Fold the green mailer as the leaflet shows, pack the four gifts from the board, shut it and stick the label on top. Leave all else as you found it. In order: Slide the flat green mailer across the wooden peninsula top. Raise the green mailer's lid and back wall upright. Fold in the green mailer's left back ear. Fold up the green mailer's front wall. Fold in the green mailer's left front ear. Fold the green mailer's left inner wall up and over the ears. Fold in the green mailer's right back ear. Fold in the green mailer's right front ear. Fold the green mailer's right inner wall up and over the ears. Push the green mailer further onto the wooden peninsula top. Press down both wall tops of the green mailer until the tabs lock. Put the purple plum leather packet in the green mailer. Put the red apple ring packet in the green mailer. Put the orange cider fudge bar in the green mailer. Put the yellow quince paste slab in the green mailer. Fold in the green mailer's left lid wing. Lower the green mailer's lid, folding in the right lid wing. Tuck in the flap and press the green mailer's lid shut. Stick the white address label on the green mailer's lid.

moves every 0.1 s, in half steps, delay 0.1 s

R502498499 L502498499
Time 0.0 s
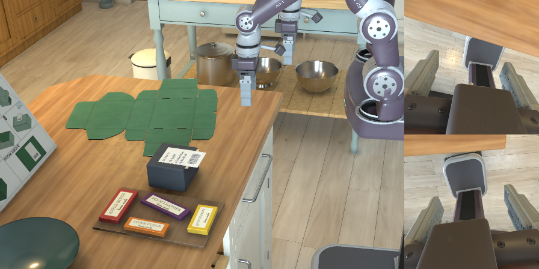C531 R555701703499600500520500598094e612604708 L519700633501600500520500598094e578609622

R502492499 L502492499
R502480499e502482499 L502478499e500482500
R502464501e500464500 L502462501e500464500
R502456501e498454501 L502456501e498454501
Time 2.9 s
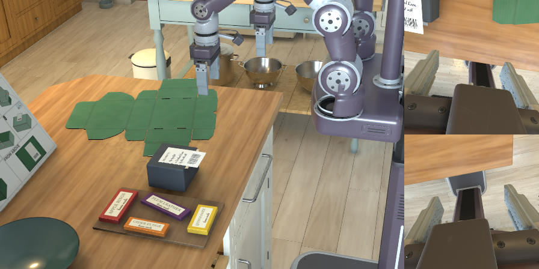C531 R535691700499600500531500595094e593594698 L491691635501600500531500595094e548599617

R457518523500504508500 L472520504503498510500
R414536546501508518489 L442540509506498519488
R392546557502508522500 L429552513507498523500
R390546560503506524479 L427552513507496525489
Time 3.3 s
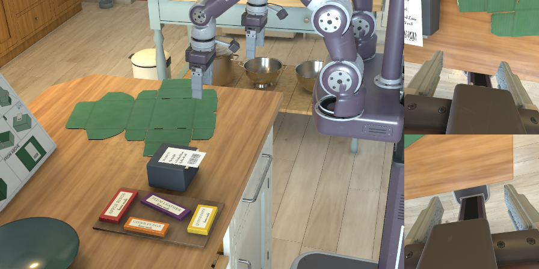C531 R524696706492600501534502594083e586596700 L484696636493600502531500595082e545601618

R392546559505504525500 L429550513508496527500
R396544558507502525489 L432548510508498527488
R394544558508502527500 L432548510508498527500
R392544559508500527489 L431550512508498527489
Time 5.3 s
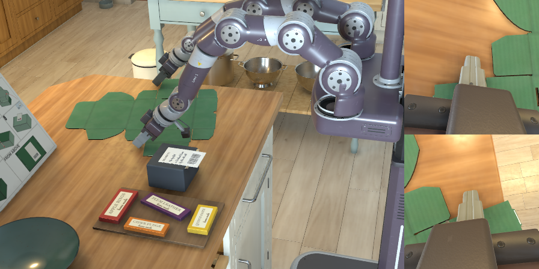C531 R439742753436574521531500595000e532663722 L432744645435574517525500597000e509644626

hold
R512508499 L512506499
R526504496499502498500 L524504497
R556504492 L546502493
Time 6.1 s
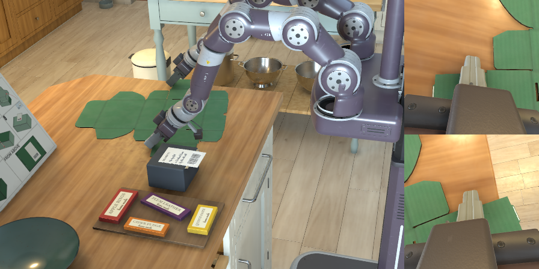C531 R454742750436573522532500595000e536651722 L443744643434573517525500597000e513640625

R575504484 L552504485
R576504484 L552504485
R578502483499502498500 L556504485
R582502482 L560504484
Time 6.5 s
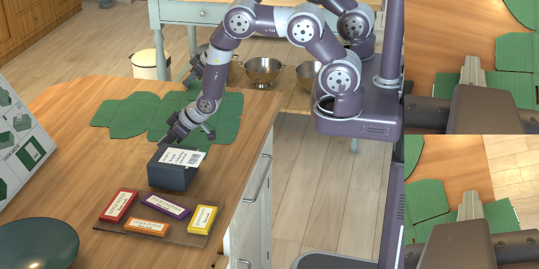C531 R468742747436573522533500594000e541643721 L453744641434573517525500597000e516637624

R580502482499502496500 L562506484
R578502483499502496500 L558506485
R576502484499502496500 L556506485
R576502482499502498500 L558506485
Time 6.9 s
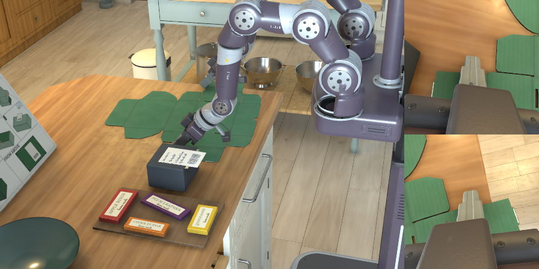C531 R484742744436573523534500594000e546636720 L464743638434573517525500597000e518634624

R576502482499504498500 L560506484
R576502482 L560506484
R576502482 L559506487
R578502481499502498500 L561508486
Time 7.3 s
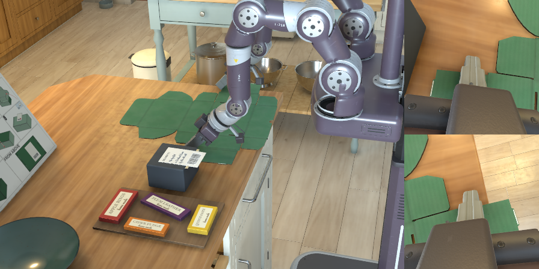C531 R499742740437574524536500593000e551633720 L474743635434573517525500597000e521633623

R578502483499504498500 L561508486
R578502481 L562508484
R578502481499504498500 L564508483
R576502482499504498500 L562508484
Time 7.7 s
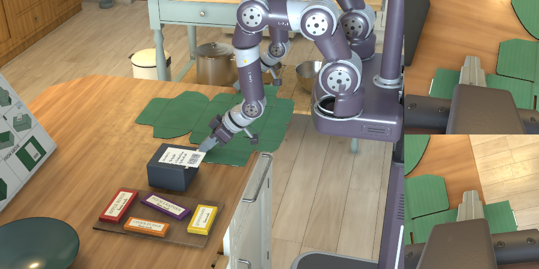C531 R514742736437574525538500593000e555631720 L484743633434573517525500597000e523632623

R574502482499504498500 L559508487500502494500
R562502484499504498500e509502502 L553508488e494506500
R550500487 L547508488498500494500
R531500493 L529508493
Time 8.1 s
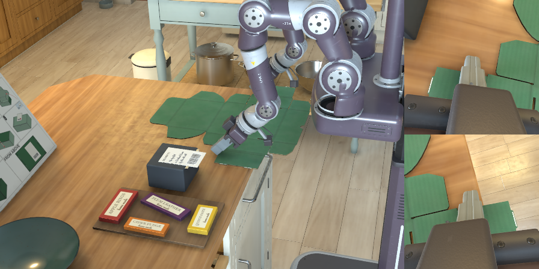C531 R528742733438574527540500591000e557631720 L494743631434573518526500597000e524632622

R508494498 L516502499
R482454503494500500500 L519472522498506492500
R455414509484500503510 L529440548498512492512
R426416511465498508507 L549438579497518490500
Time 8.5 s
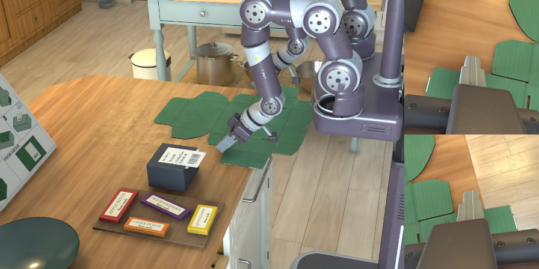C531 R527737733438575525541503591000e560628720 L497740633436575518528500596000e526630624

R402446514445496512515 L568462603497522488526
R389472520435494513500 L573480614497526488500
R386480523431494514519 L572488616497526488524
R391484520429494515500 L565516606497522490500
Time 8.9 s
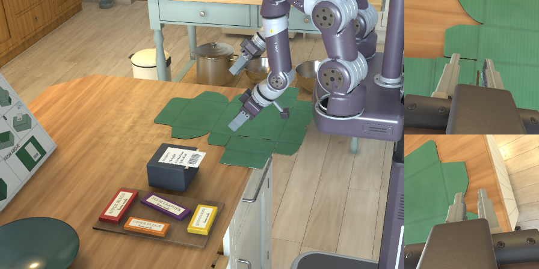C531 R508726736432573495536539584035e565617726 L510732653444579525542501591050e541618637

R392482515429494515518 L555540594500516492511
R396484514431494514500 L534534557
R391482513429494515518 L517514522501504498500
R391482513429496515500
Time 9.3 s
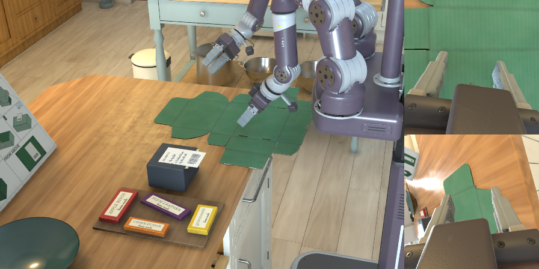C531 R485723740427555459528578556072e556629740 L519738669450582529550500587070e549621650

R401484511436496515518
R439490506457496511500
R479494500
hold
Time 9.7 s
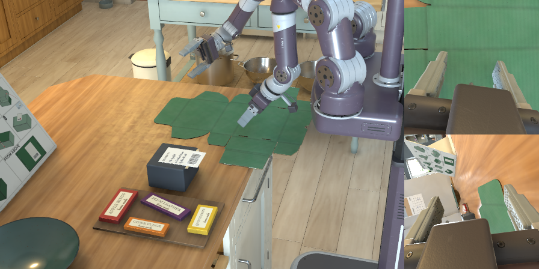C531 R468721742426531440521595524094e548651747 L519738669451582529551500586070e549622650

hold
hold
R499500498
hold
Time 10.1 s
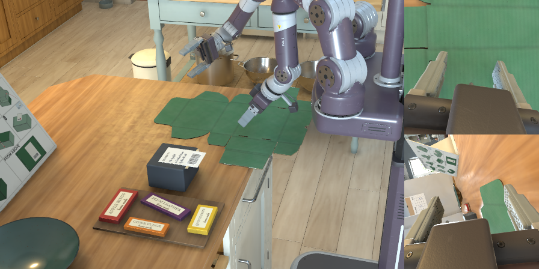C531 R469721742425530441520595524094e548652747 L519738669451582529551500586070e549622650

hold
R503496497 L501498496
R503496495
hold
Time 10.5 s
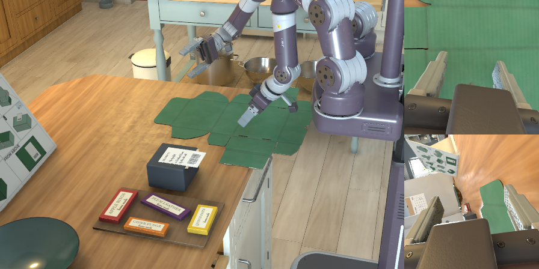C531 R469721742425530441520595524094e548652747 L519738669451582529551500586070e549622650

L501498498
hold
hold
B496500500
B485499500
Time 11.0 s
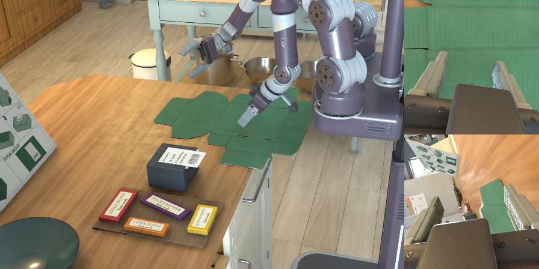C531 R468721742425530441520595524094e548652747 L519738669451582529551500586070e549621650

B469499499
B454498499
B445498499
B442498499
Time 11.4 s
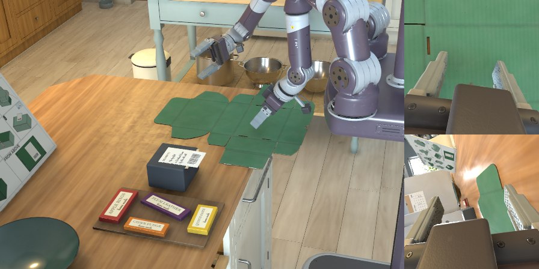C531 R482721739425531441520595524094e559651744 L532738665451582529551500586070e560621647

B445498499
B456498499
B470499499
B485500500
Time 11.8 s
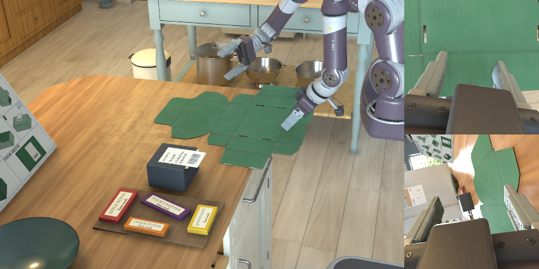C531 R504720733425530441520595524094e580652738 L554738659450582530551500586070e581622641

R494502500
hold
hold
hold
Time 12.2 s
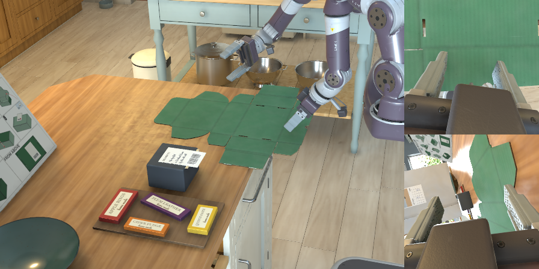C531 R504721732425531441520595524094e584652737 L554738659451582529551500586070e585622640

hold
hold
hold
hold
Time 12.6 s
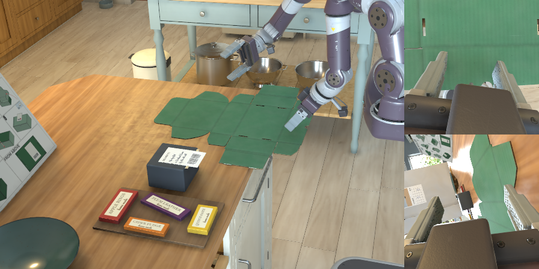C531 R505721732425530441520595524094e584652737 L555738659451582530551500586070e585621640

hold
hold
R500506492 L503516489
R497518488 L503532480500502500500
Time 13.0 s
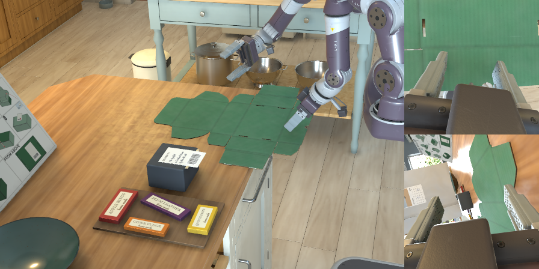C531 R504721732425530441520595524094e584652737 L555738659451582530551500586070e585621640

R494524485500502500500 L502536485
R492524488 L502526491
R494524487500502500500 L501520498
R496520487 L501516498
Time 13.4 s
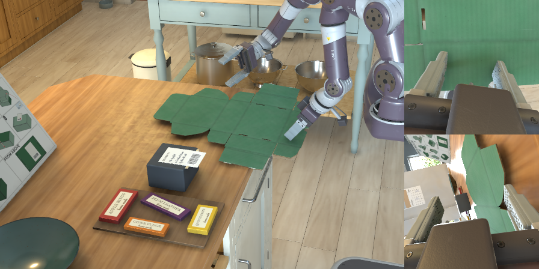C531 R503726730425530442520595524094e582656736 L555745656451582530552500585070e581628642

R499512488 L501514498
R496502493 L501510498
R480502483
R461506468
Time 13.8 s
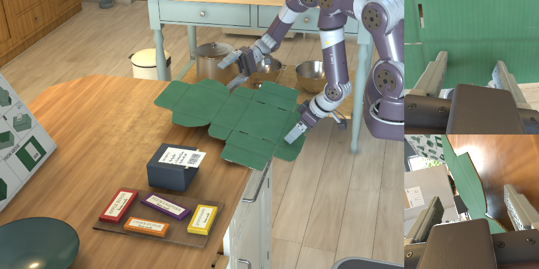C531 R501729728424530442520595523094e581658735 L555748656451582530552500585070e580631644

R452508458
R450506458 L499492498
R450504458 L490456503
R453502460 L476422511
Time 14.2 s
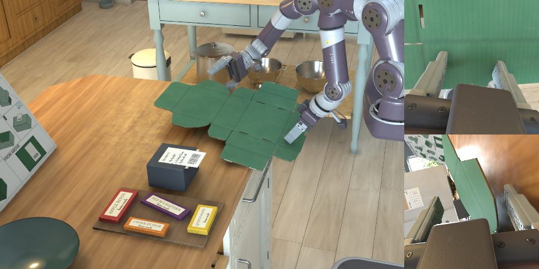C531 R491731720425530442520595523094e576662730 L555747656451582530552500585070e580631644

R471500473 L447430526
L421458542
L403486552
L401498554
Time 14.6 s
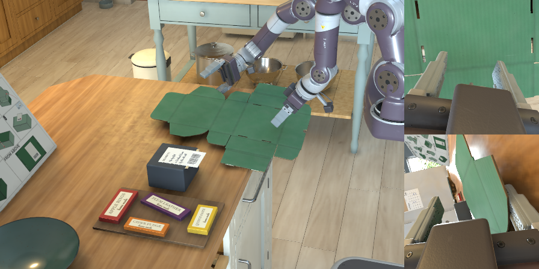C531 R486731716425530442520595524093e574666726 L542735663451582530552500585070e580620637

L408506550
L419512543501500502500
L448526528
L473538514
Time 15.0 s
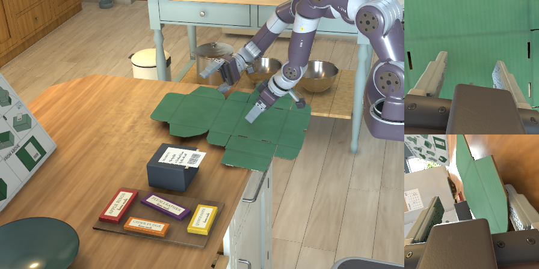C531 R486731716425531442521595523093e574665726 L524738673451582530552500585070e572624638

L490532503
L498520499
L501510498
hold
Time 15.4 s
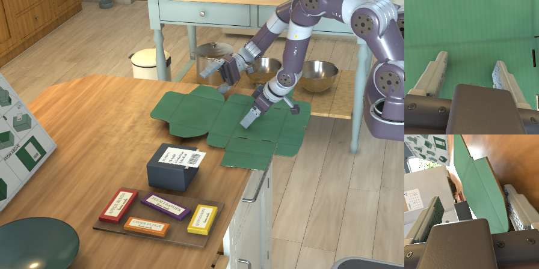C531 R486731716425530442520595523093e574665726 L522743675451582530552500585070e568630641

hold
R492476479505490517500
R489454462510480535500
R502442464512476547500
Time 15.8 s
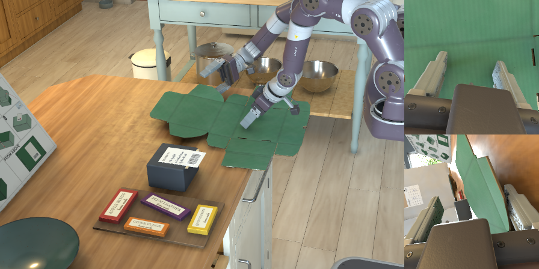C531 R485728714425526439512596526094e573666726 L521743675450582530552500586071e568631641

R525444480512478549494
R537448491513478550500
R540452494513474550490
R538458495514472546500
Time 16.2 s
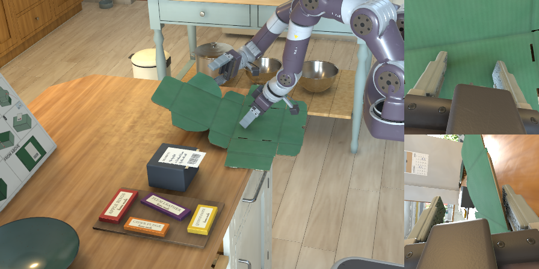C531 R490718710430508429475590535079e574666727 L521743674450581530552501585071e568630641

R536462496517470543490
R538464493519468542500
R539464491521468542490
R537466491524468539500
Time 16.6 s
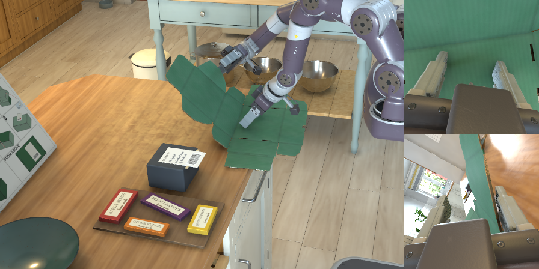C531 R497711709447499415441573536060e575670729 L521743675450581530552501585071e568630641

R536468489529468535490
R538470487532470532500
R537470485536470531491
R538472480540472528500
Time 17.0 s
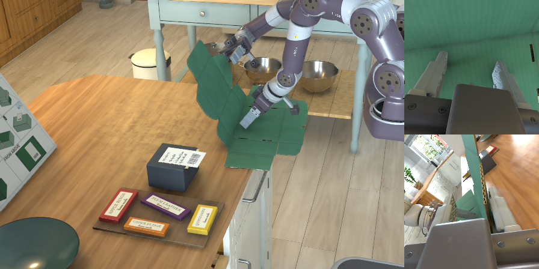C531 R505705708465507406419547534042e576668730 L522743675450581530552500585070e568630641

R536474475543474525491
R536474468546478522500
R534478461549480519492
R535484448550486521500
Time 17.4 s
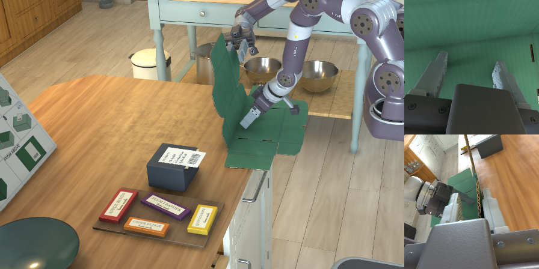C531 R512700703478532408407522530025e577652727 L522743675451582530552500585070e568631641

R530492441544492520491
R517496459527494515500
R498498486
R492500500502500499500
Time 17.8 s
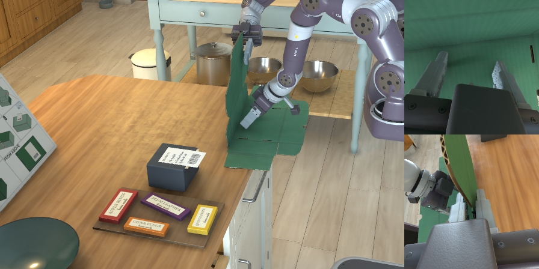C531 R516699694478551417404503528016e581632718 L522743674450582530552500585070e568631641

hold
hold
R502498499500500500484
hold
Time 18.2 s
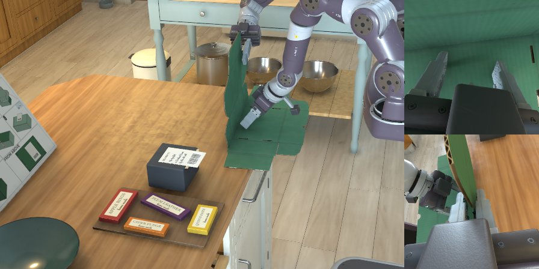C531 R515699694477552417404503528014e581632717 L522743674451582530552500585070e568631641

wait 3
R501502496
R501504496
hold
hold
R501506496499498498500 L494472460502494499500
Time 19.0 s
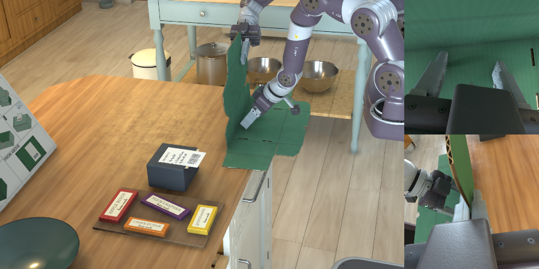C531 R515699695477552417404502528007e581632717 L522743674451582530552500585070e568631641

R501506496499496498500 L486444419505488496480
L477446394515492494500
L471470390524500491475
L466486385531506486500
